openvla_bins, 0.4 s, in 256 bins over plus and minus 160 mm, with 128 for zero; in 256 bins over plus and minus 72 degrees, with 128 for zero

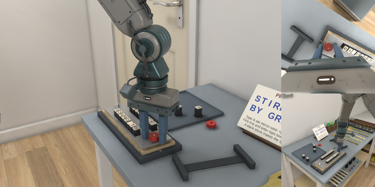R 32 100 767, 4 92 39, -85 -17 49, 36. Base. Camera 440, -5 -92 -39

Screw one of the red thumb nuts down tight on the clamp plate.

128 128 128 124 45 92 83 128 128 128
